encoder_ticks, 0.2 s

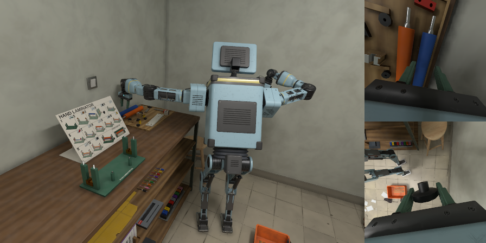R joints 150 75 -105 117 -64 90 -36, 404 -329 225, 4 26 -96, 98 -17 0, 55. L joints 110 84 -82 43 84 -84 -64, 343 834 89, 6 13 -99, 38 91 14, 48. Torso joints 418. Base. Camera -1331 356 719, 91 -1 -41, 1 -100 5
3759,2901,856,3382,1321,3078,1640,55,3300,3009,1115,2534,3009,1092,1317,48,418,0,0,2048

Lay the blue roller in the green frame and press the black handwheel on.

3759,2901,856,3382,1320,3077,1639,45,3343,2955,1047,2489,3027,1108,1328,48,418,0,0,2048
